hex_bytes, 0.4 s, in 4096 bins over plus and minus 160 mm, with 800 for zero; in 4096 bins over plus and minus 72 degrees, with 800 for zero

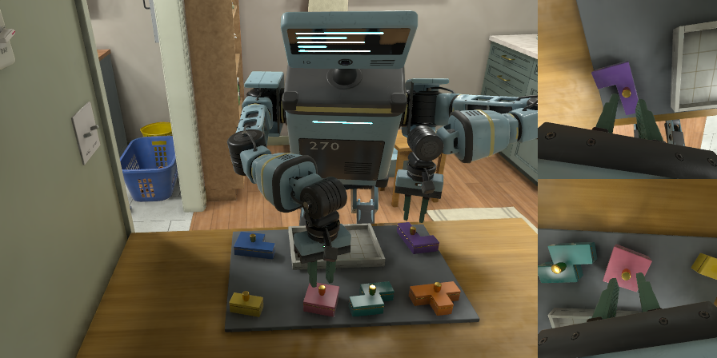R 96 652 752, 1 100 1, -95 1 -30, 28. L 364 641 975, 0 100 -1, -94 0 33, 28. Base. Camera 737, -1 47 88, 100 3 0

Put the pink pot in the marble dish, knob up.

8097FE8F9800800800BDA800800800800800800BEB800800800
